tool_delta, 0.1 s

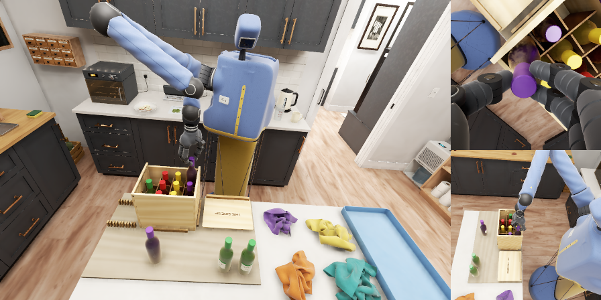R -110 661 792, -1 100 1, -70 0 -71, 16, tips 0 -25 176, 15 13 177, -15 14 178. Base. Camera 1016, 5 59 80, 100 -9 0

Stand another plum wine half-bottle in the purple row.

R500502531508501501485t500516495i500490496m500485493 B500500500
